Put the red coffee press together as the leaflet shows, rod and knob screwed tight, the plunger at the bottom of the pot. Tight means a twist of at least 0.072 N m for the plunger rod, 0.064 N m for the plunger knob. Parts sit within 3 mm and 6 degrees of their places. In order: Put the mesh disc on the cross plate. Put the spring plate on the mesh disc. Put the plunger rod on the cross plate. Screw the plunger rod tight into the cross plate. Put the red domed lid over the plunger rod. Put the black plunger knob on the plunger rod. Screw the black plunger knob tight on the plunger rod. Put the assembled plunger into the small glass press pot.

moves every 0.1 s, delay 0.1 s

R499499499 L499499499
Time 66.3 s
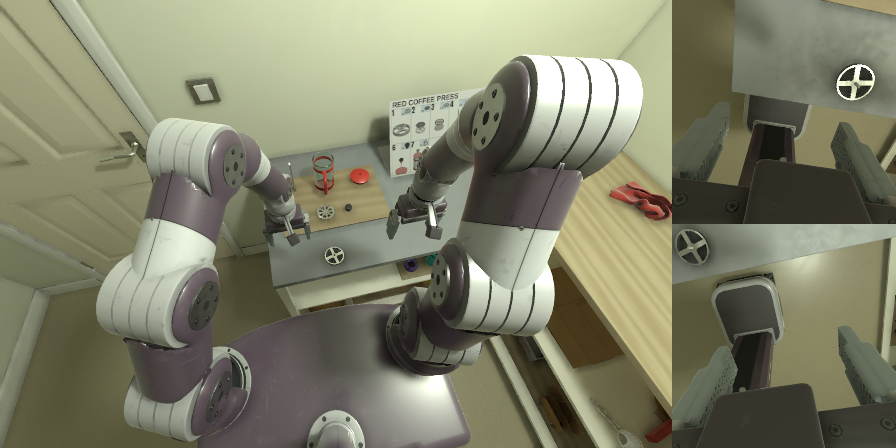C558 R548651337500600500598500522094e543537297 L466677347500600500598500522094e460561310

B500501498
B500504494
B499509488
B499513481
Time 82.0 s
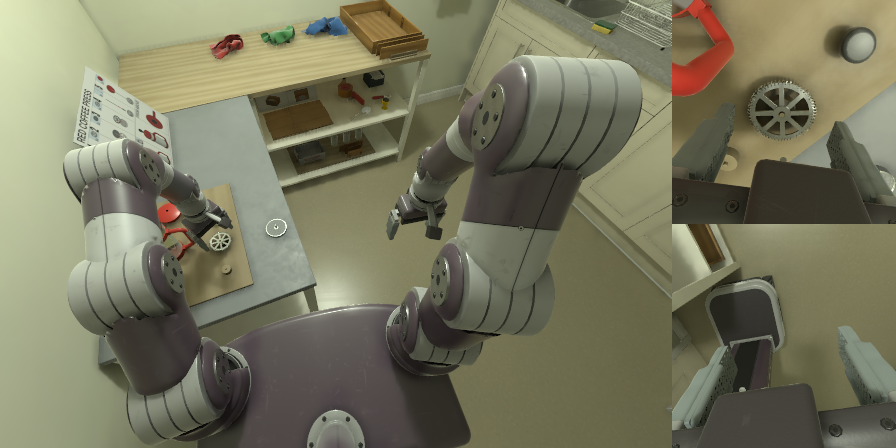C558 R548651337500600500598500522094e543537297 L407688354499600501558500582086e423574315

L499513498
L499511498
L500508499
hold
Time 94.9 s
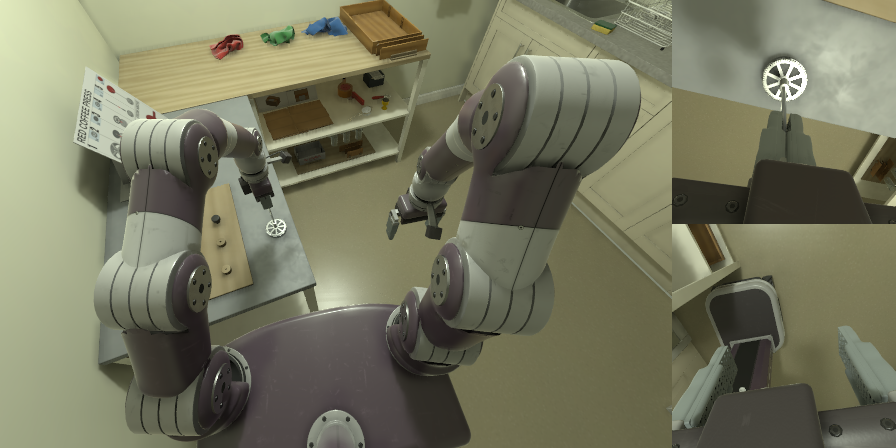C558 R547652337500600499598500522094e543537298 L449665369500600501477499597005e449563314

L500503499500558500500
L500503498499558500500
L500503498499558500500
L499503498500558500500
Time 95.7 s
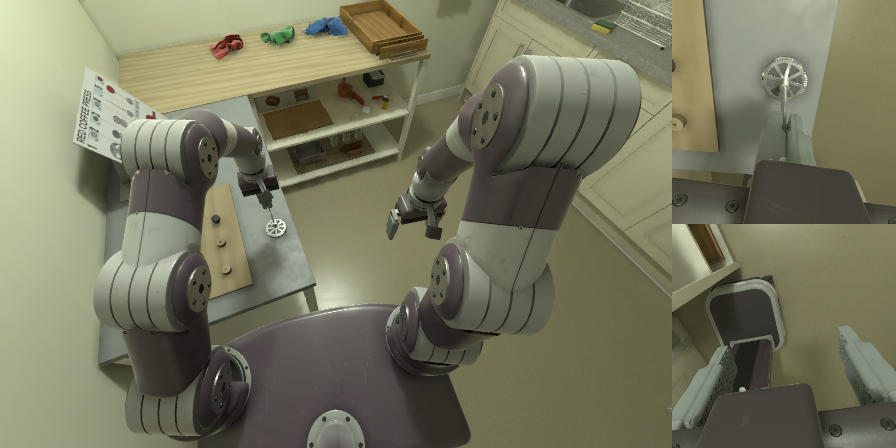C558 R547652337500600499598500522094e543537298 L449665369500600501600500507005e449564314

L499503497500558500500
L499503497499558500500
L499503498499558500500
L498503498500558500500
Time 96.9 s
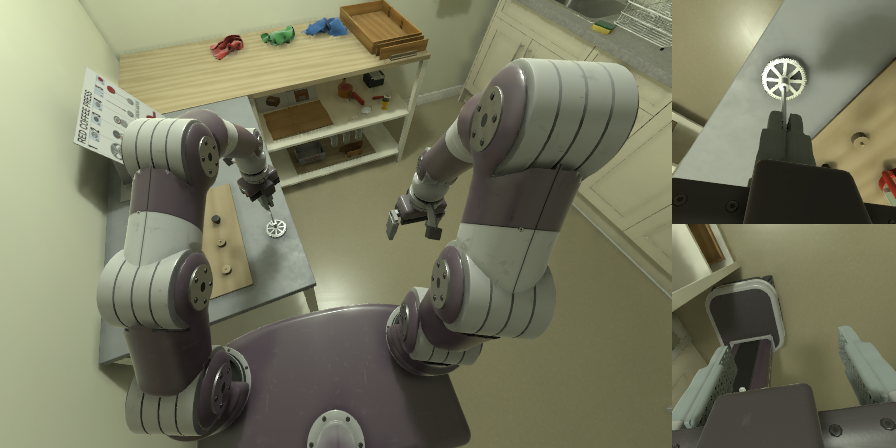C558 R547652337500600499598500522094e543538298 L449665369500600500418500442005e449564315

L499503499500534500500
hold
L499503499500502500500
hold
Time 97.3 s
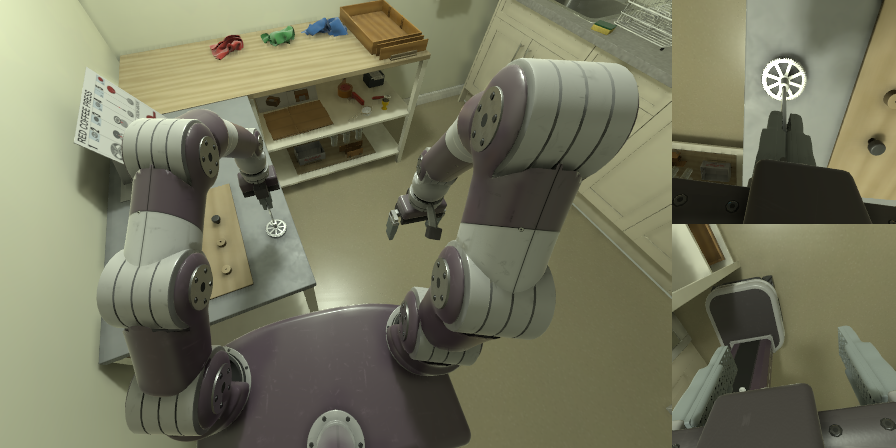C558 R547652338500600500598500522094e543538298 L449665369500600500405500469005e449564315

L499499499
hold
hold
L500500499
hold
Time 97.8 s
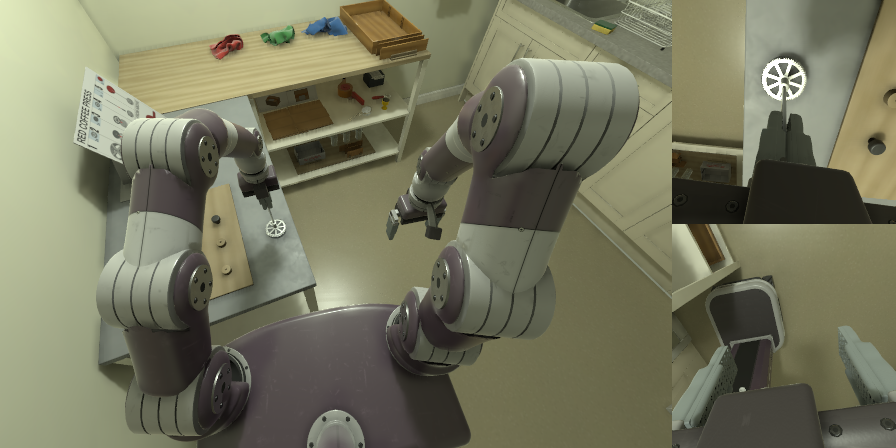C558 R548652337500600499598500522094e543538297 L449665368500600500405500469005e449563314

L500500499500500500514
L499502499500502500509
L499503498500496500500
L500499498500473500500
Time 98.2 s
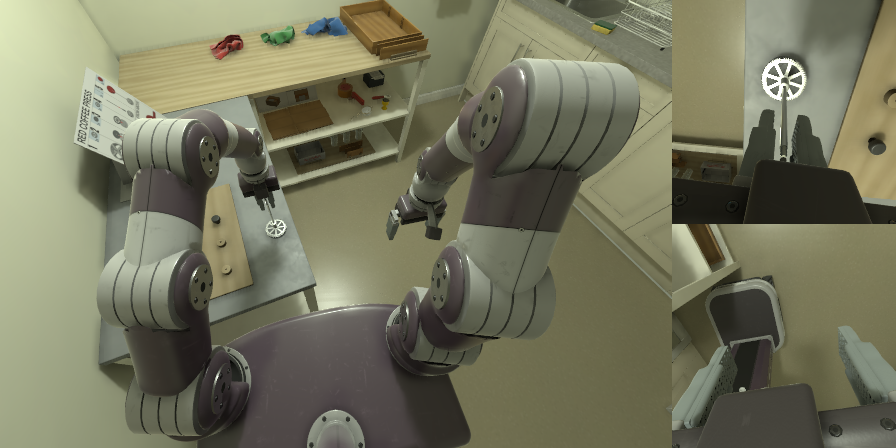C558 R548652337500600499598500522094e543538297 L449666368500600500405499469014e449564315

L500496499500452500500
L500497499500444500500
L499499499500443500500
L499500499500443500500
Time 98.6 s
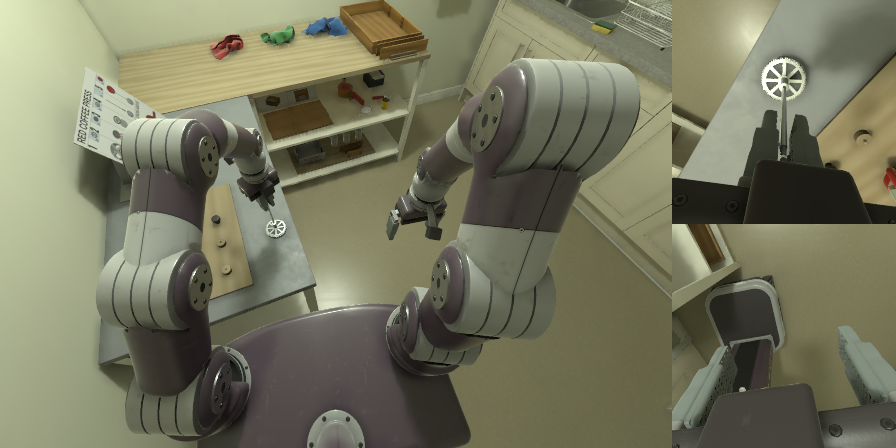C558 R548652337500600500598500522094e543538297 L449665368500600500447500415014e449563314

L500500499500443501500
L500499499500443501500
L500499499500442500500
L500499499500443500500
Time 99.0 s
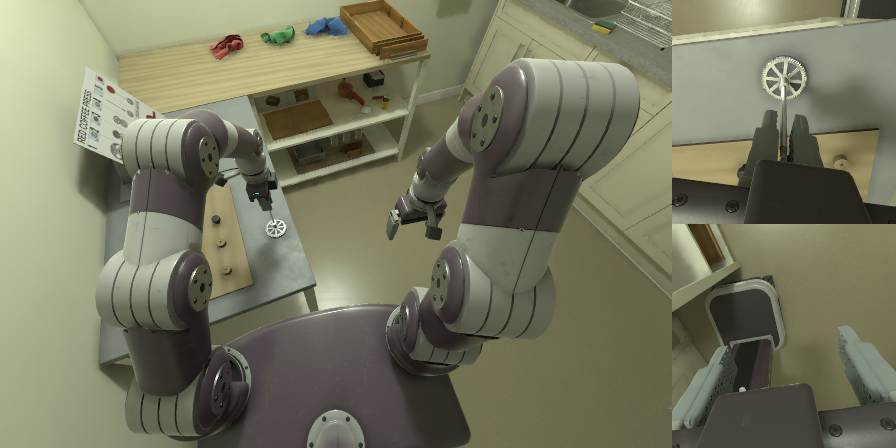C558 R548652337500600499598500522094e543538297 L449665368500600500530500405014e449563314

L500499499500443500500
L500499499500443500500
L499499499500443500500
L499499499500442500500
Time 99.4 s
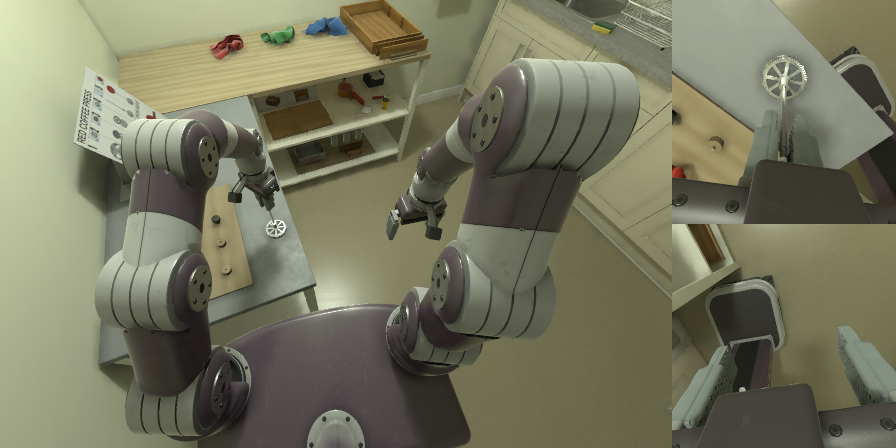C558 R548652337500600499598500522094e543538297 L449665368500600500592500461014e449563314

L500499499500442500500
L500499499500443500500
L500500498500443500500
L500500498500443500500
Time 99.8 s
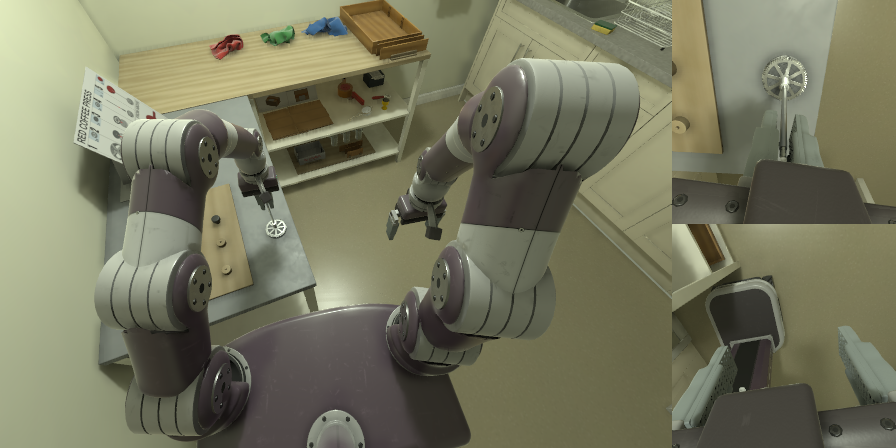C558 R548652337500600499598500522094e543538297 L449665368500600500589500545014e449564314

L500499499500443500500
L500499499500443500500
L499499499500443500500
L499499499500443500500
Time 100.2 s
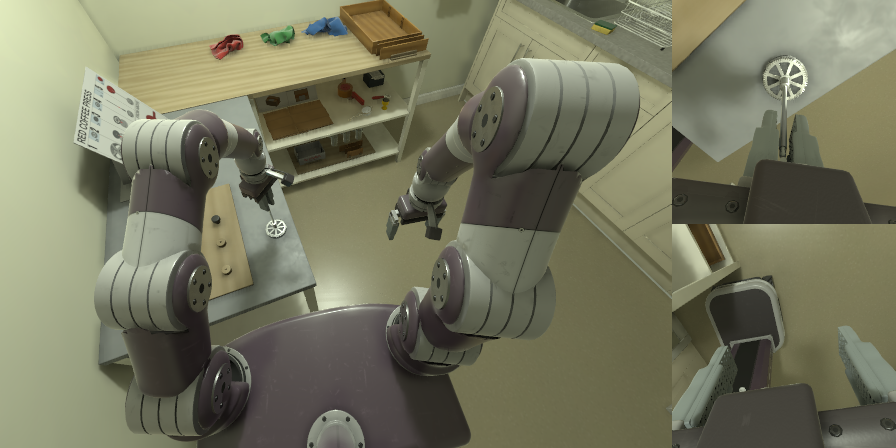C558 R548652337500600499598500522094e543538297 L449665368500600500524500597014e449564314

L500499499500442500500
L500499499500442500500
L500499499500443501500
L500499499500443501500
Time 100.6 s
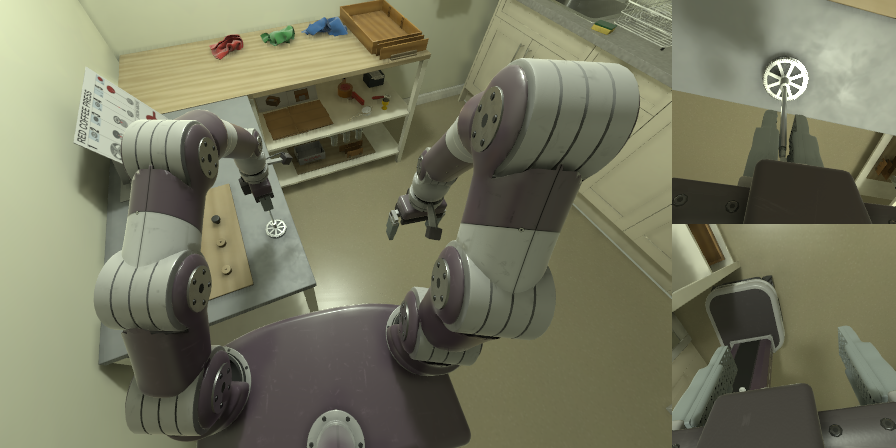C558 R548652337500600499598500522094e543538297 L449665368500600500441500581014e449564314

L500499499500450500486
L499499499500470500500
L499500498500488500500
hold
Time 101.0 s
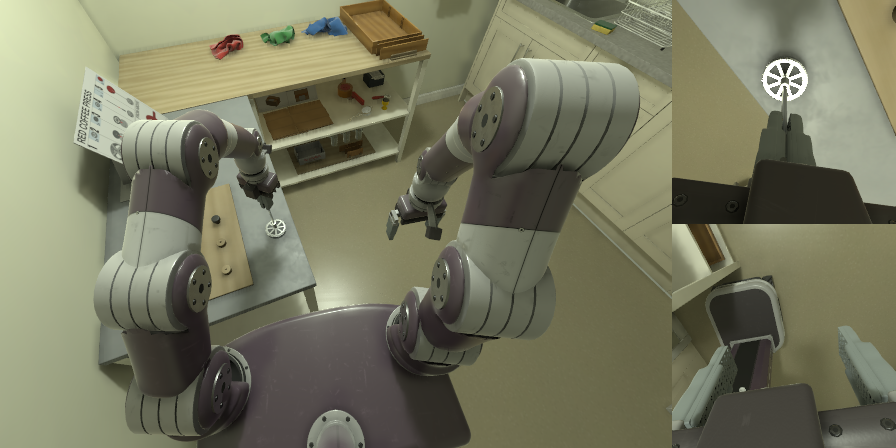C558 R548652337500600499598500522094e543538297 L449665369500600500406500534005e449564314

hold
hold
hold
hold
L500500499500525500500
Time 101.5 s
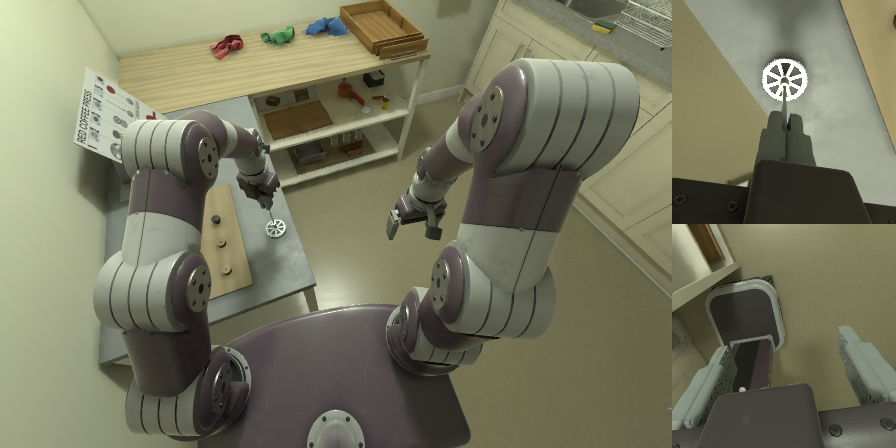C558 R548652337500600499598500522094e543538297 L449665368500600500406500533005e449564314

L500501499500549500500
L500501499500558500500
L499501499500559499500
L499501499500559499500
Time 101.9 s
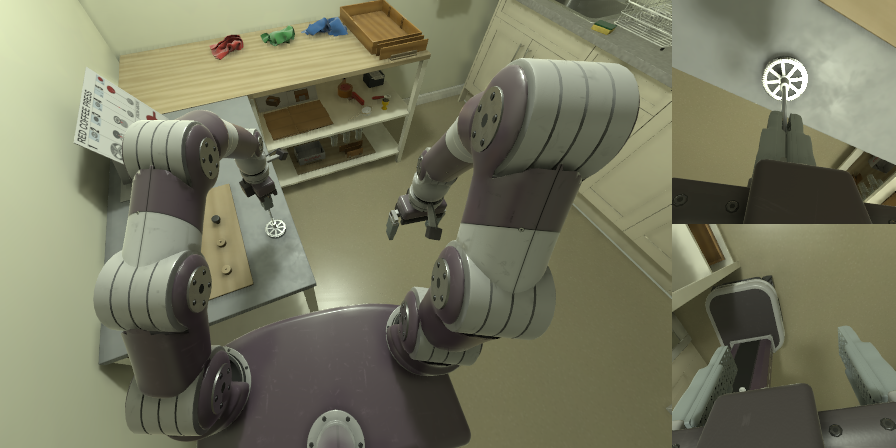C558 R548652337500600500598500522094e543538298 L449665369500600500458500591005e449564314

L500501499500559499500
L500501499500559500500
L500501499500558500500
L499501499500559499500
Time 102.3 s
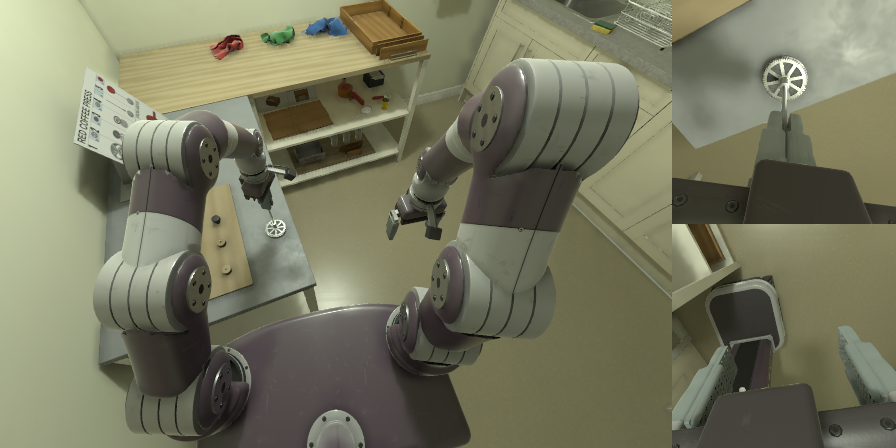C558 R548652337500600499598500522094e543538298 L449665369500600500543500590005e449564314

L499501499500559499500
L500501499500559500500
L500501499500559500500
L500501499500559500500
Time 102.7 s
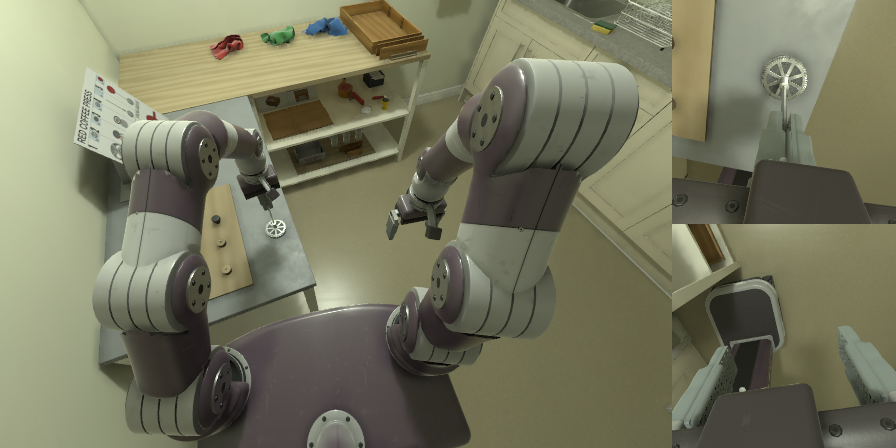C558 R548652337500600499598500522094e543538298 L449665369500600500597500524005e449564314

L499501499500559500500
L499501499500559500500
L500501499500558500500
L500501499500558500500
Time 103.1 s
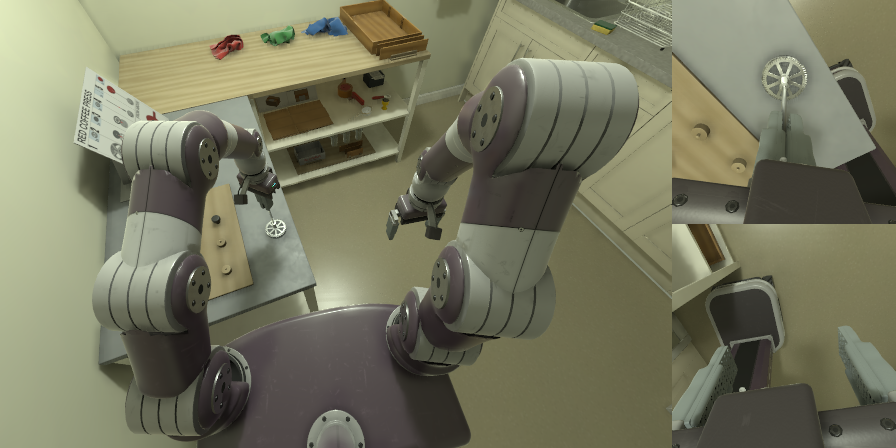C558 R548652337500600499598500522094e543538298 L449665368500600500580500440005e449564314

L500501499500559499500
L500501499500559499500
L500501499500555500514
L500501499500536500509
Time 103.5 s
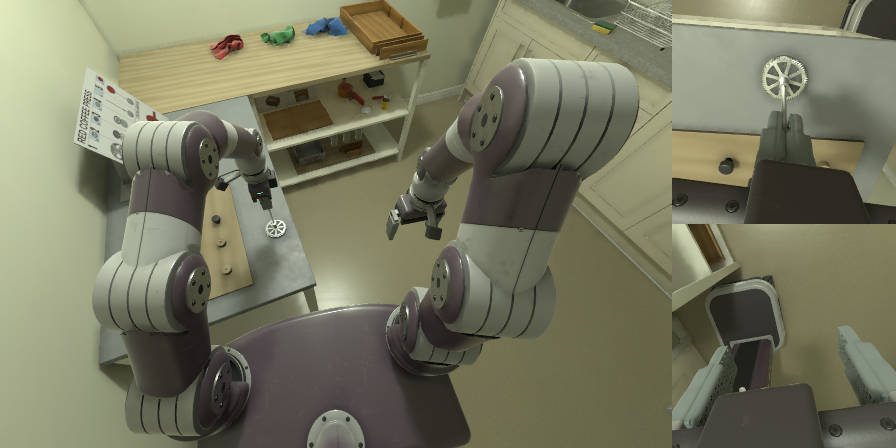C558 R548652337500600499598500522094e543538297 L449665368500600500507500400016e449564314

L500501499500511500500
L500498499501479500500
L500497499501454500500
L500498499500443500500
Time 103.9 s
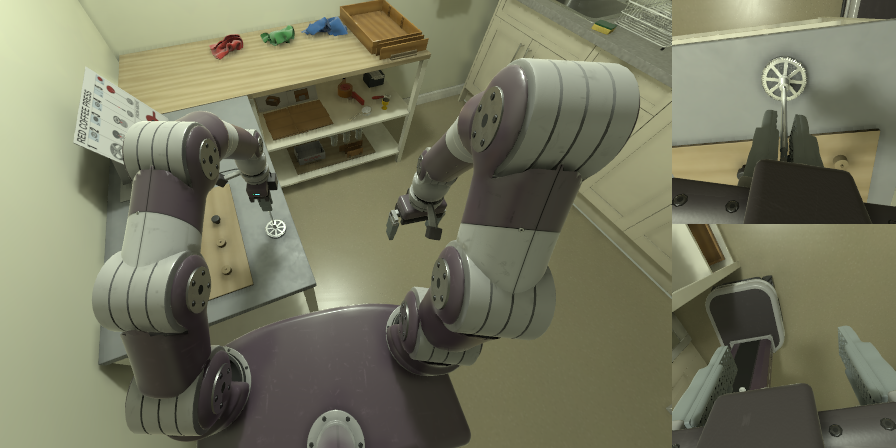C558 R548652337500600499598500522094e543538297 L449665368500600500529500404014e449564314

L499499499500441500500
L499499499500442500500
L500499499500442500500
L500499499500441500500
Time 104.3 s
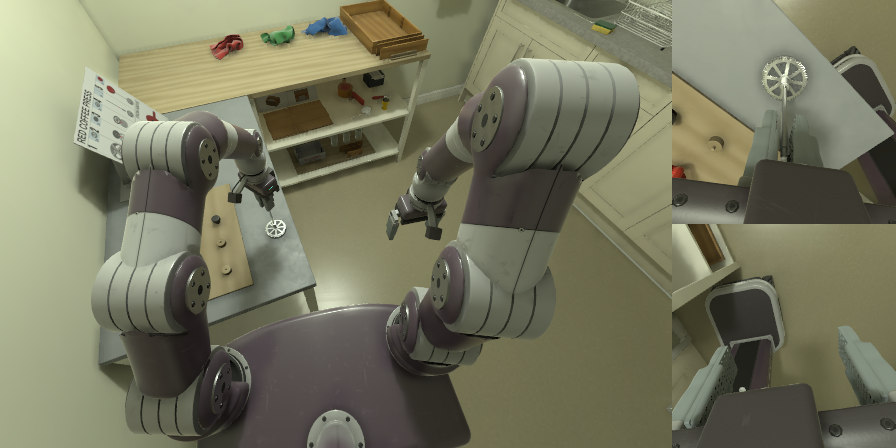C558 R548652337500600499598500522094e543538297 L449665368500600500592500461014e449564314

L500499499500441500500
L500499499500442500500
L500499499500442500500
L499499499500442500500
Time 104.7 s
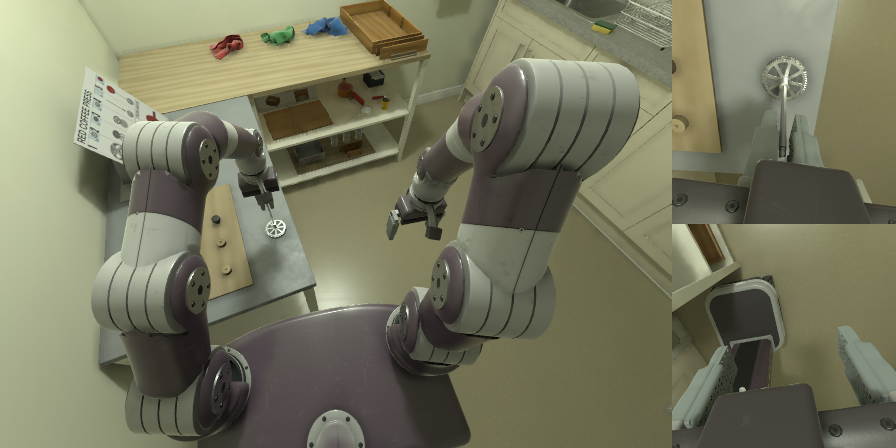C558 R548652337500600499598500522094e543538297 L449665368500600500588500547014e449564314

L499499499500442500500
L500500499500442500500
L500500499500441500500
L500499499500441500500
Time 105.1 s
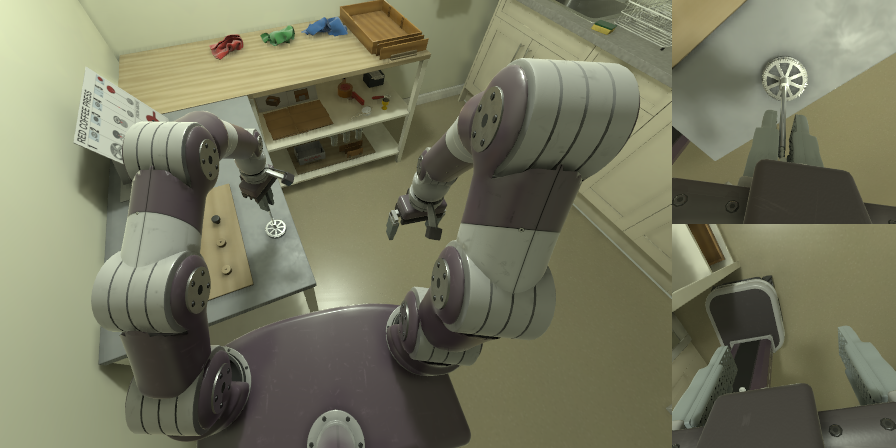C558 R548652337500600499598500522094e543538297 L449666368500600500520500598014e449564314

L500499498500442500500
L500499498500442501500
L499499499500441501500
L500499499500441500500
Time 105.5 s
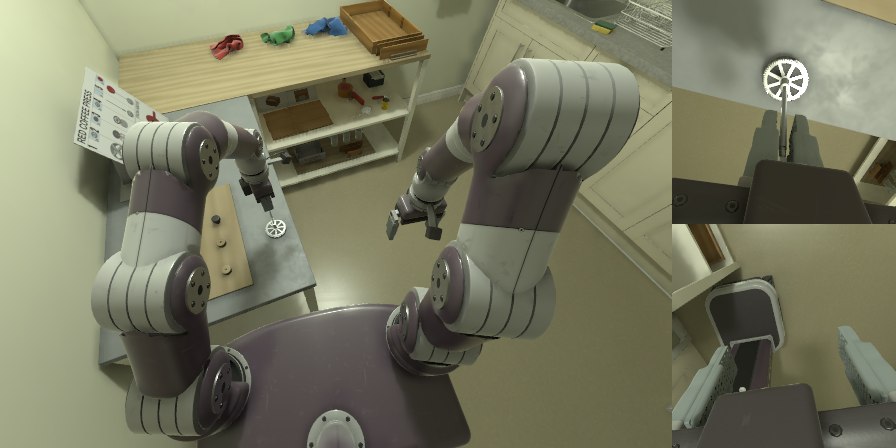C558 R548652337500600499598500522094e543538297 L449665368500600500437500578014e449564314

L500499499500445500486
L499499499500465500500
L499499499500486500500
hold
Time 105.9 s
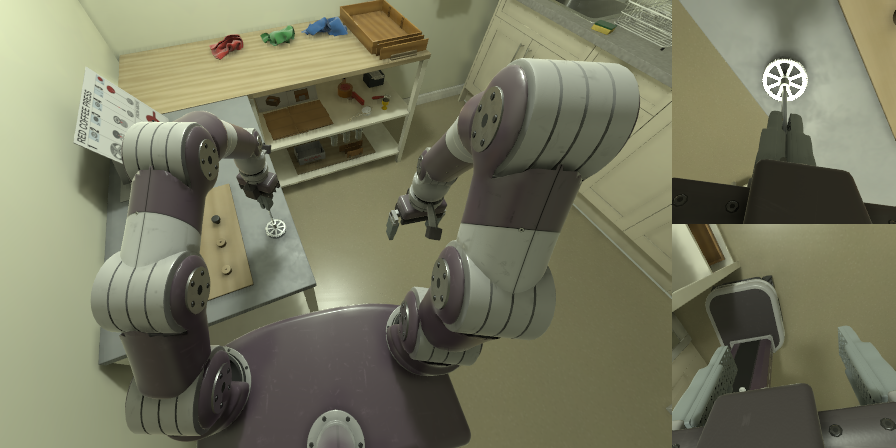C558 R548652337500600499598500522094e543538297 L449665368500600500406501534005e449564314

L500500499500500501500
hold
L500499499500500500500
hold
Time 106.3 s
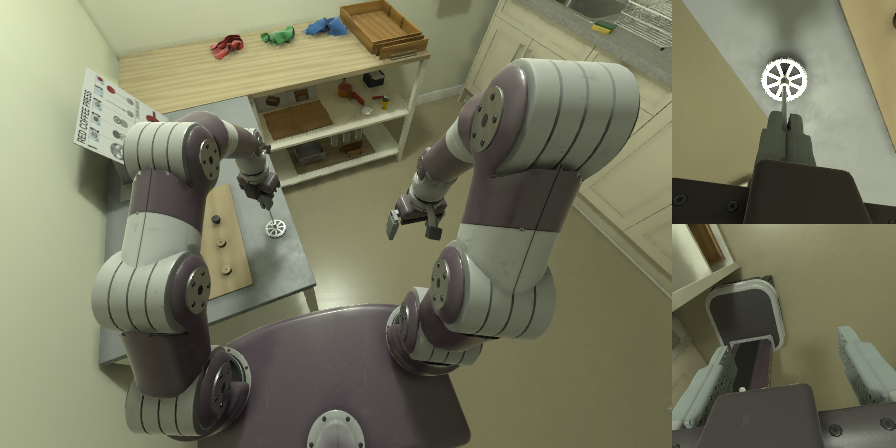C558 R548652337500600499598500522094e543538297 L449665368500600499406500533005e449564314

hold
hold
hold
L499499498
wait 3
L500500499500524500500
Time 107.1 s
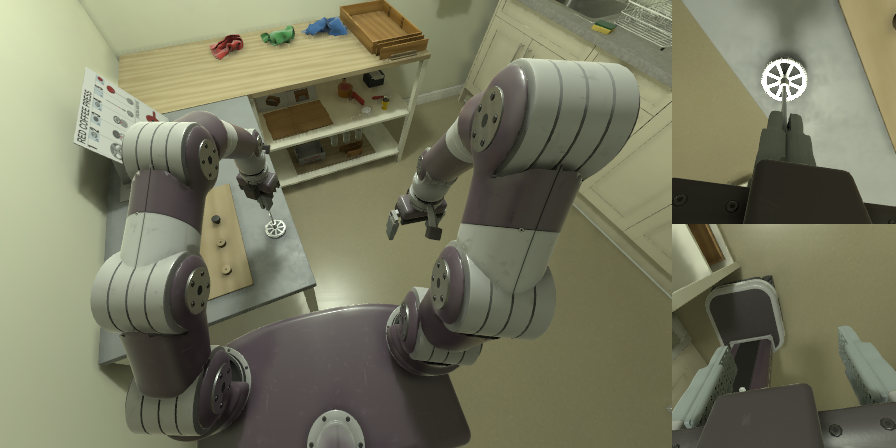C558 R548652337500600499598500522094e543538297 L449665368500600500406500533005e449564314

L500501499500549500500
L500501499501558499500
L500501499500558499500
L500501499500558499500
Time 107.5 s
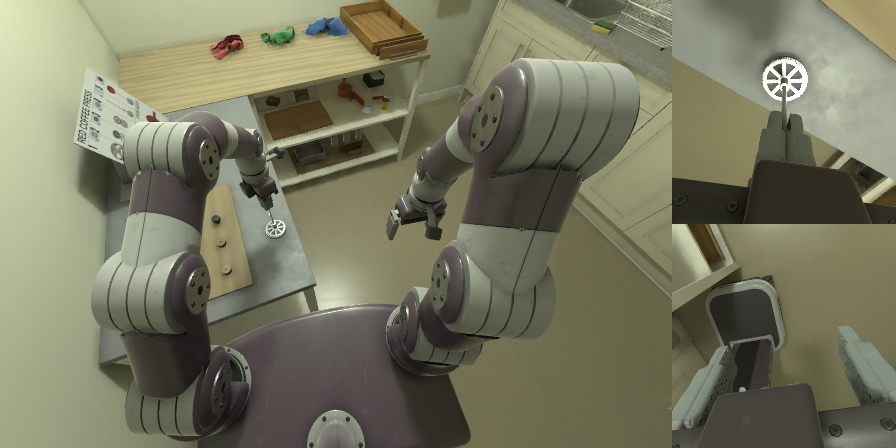C558 R548652337500600500598500522094e543538298 L449665368500600500448500586005e449564314

Re500500499 L500501499500558499500e499498503
L500501498500559499500
L500501498500559499500
L499501499500558499500
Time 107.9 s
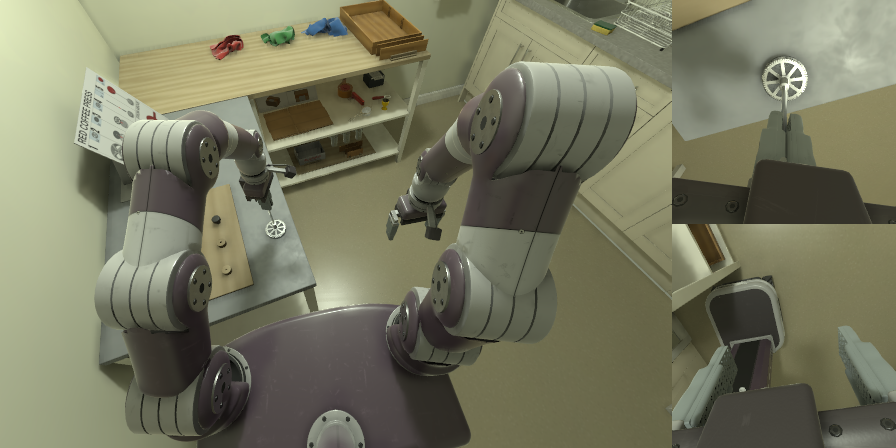C558 R548652337500600499598500522094e543538297 L449666368500600500534500594005e449564314

L499501499500558500500
L500501499500559500500
L500501499500559500500
L500501499500558500500
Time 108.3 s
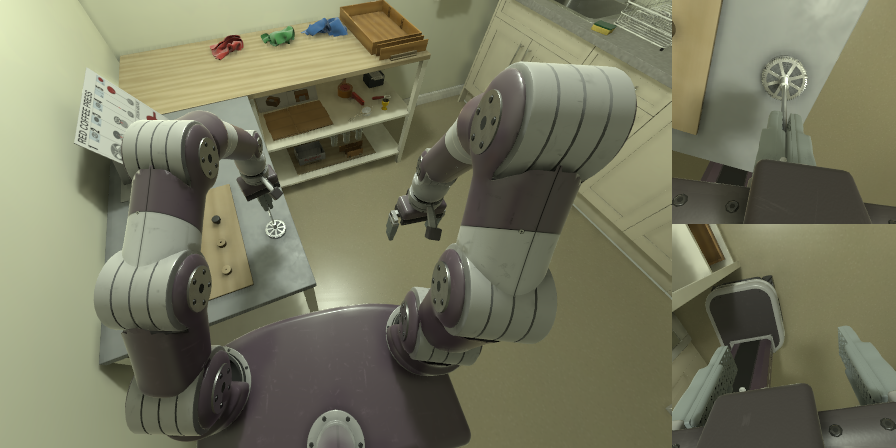C558 R548652337500600499598500522094e543538297 L449666368500600500594500534005e449564314

L499501499500558500500
L500501499500558500500
L500501499500559500500
L500501499500558500500
